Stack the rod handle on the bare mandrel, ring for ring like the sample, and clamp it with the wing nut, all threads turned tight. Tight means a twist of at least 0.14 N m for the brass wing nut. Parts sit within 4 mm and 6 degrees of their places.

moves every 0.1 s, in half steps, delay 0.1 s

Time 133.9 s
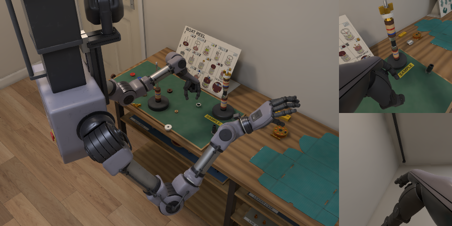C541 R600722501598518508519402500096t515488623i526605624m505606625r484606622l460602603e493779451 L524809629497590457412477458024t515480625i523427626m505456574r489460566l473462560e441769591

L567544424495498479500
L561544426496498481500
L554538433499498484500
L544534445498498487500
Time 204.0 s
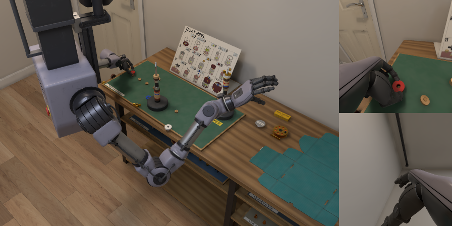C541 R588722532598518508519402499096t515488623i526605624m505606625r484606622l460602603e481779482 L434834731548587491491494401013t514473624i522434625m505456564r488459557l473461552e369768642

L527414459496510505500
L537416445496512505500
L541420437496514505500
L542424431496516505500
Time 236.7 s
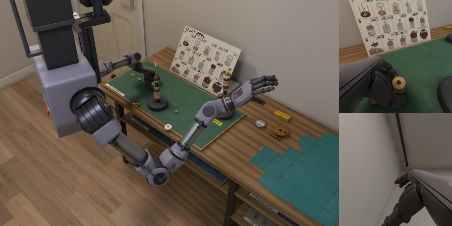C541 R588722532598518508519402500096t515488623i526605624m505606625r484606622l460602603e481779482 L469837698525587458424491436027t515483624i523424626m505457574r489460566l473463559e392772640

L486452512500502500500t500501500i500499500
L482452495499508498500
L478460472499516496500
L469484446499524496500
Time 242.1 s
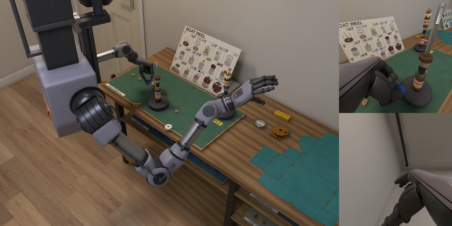C541 R588722532598518508519402499096t515488623i526605624m505606625r484606622l460602603e481779482 L465808676517587453411493455006t515471624i521445625m505456563r488457556l472460551e365765644

L516398491498494501500r500500499
L516398491500494500500
L516398489500494500500
L517406486499494498500
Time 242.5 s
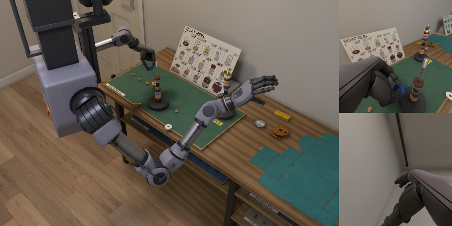C541 R588722532598518508519402499096t515488623i526605624m505606625r484606622l460602603e481779482 L468785674518587454413493452006t514471624i521445625m505455562r488457556l472460551e364756651

L515416482500492497500
L513438481502494499500
L514458478500496500500
L514478478499498498500
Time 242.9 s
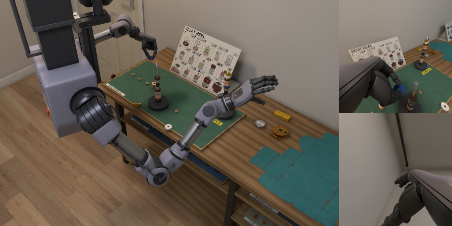C541 R588722532598518508519402499096t515488623i526605624m505606625r484606622l460602603e481779482 L471767671521587456415494447006t514471624i521445625m505455562r488457555l472460551e365750655

L511494480t502493498i500507497
L505504487t502496499i500503499r500500501
Lt501496499m500501501l500500501
Lm500501502r500501502
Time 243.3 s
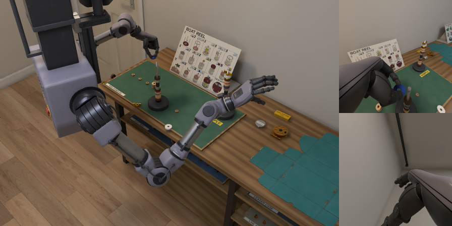C541 R588722532598518508519402499096t515488623i526605624m505606625r484606622l460602603e481779482 L474765667522587456416494446006t514472624i521445624m505455562r488457555l472460551e368753654

hold
hold
L505502494500500503500
L510502486
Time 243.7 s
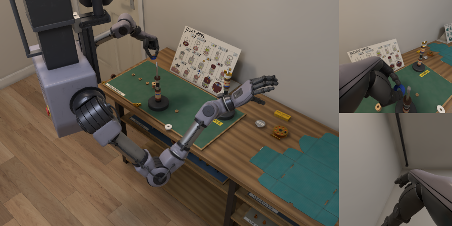C541 R588722532598518508519402499096t515488623i526605624m505606625r484606622l460602603e481779482 L474765667522587456416494446006t515471624i521445625m505456564r488458557l472460552e368753654

L515502480499500506500
L517502476499500506500
L518502480499500506500
L513504484499500506500
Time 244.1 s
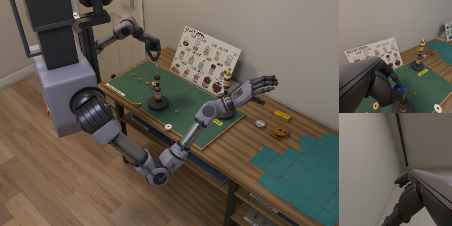C541 R588722532598518508519402499096t515488623i526605624m505606625r484606622l460602603e481779482 L476766663519587455416491446006t515471624i521445625m505456564r488458557l472460552e376761650

L506504491
L502504496
L500506500
L500508500
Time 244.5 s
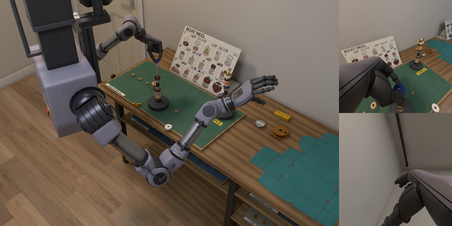C541 R588722532598518508519402499096t515488623i526605624m505606625r484606622l460602603e481779482 L478766660517587455416489446006t515471624i521445625m505456564r488458557l472460552e382765647

L500508500
L500510500
L500512500
L500514500
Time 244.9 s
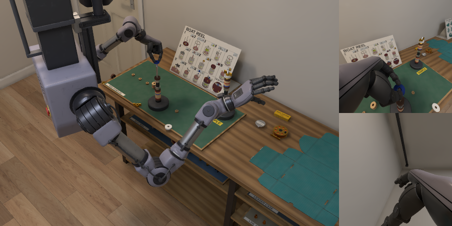C541 R588722532598518508519402499096t515488623i526605624m505606625r484606622l460602603e481779482 L478768660517587455416488446006t515471624i521445625m505456564r488458557l472460552e381765647

L500516500
L500520500
L500528500
L500534500
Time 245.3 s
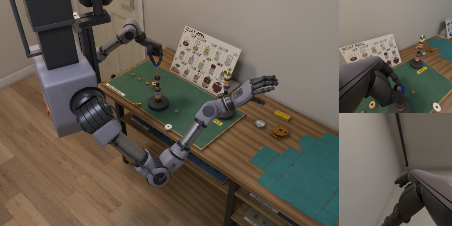C541 R588722532598518508519402499096t515488623i526605624m505606625r484606622l460602603e481779482 L478772660517587455416488447006t515471624i521445625m505456564r488458557l472460552e381767645

L500544500
L500554500m500500501l500500501
L500552500
L500546500
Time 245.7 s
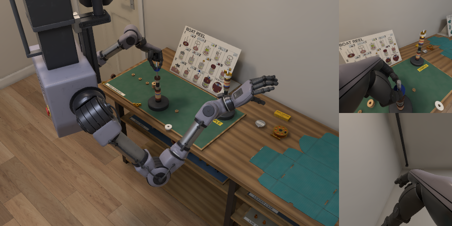C541 R588722532598518508519402499096t515488623i526605624m505606625r484606622l460602603e481779482 L478781661517587455416488447006t515471624i521445625m505456565r488458557l472460552e380771641

L500536500
L500528500
L500518500
L500510500
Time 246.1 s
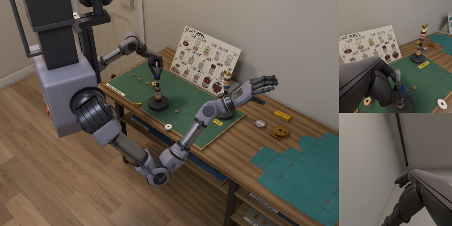C541 R588722532598518508519402499096t515488623i526605624m505606625r484606622l460602603e481779482 L478789660517587454416488447006t515471624i521445625m505456565r488458557l472460553e379774637

L500506500
L500504500
hold
hold
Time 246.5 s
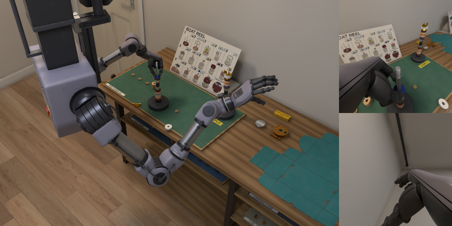C541 R588722532598518508519402499096t515488623i526605624m505606625r484606622l460602603e481779482 L478791660517587455416489446006t515471624i521445625m505456565r488458557l472460553e379775637

hold
Lt501498499i500500499m500500501r500501502l500501501
Lt501503500i501491501m500501505r500501505l500502503
Lt500507501i501485501m500501508r500502507l500501505
Lt500508501i502485501m500501507r500501506l500501505
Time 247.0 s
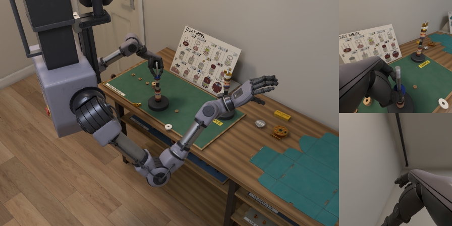C541 R588722532598518508519402499096t515488623i526605624m505606625r484606622l460602603e481779482 L478791660517587455416488446007t515472623i521443624m505456567r488459560l473461554e379775637

Lm500500504
hold
hold
hold
L496500508t500503500i500497500
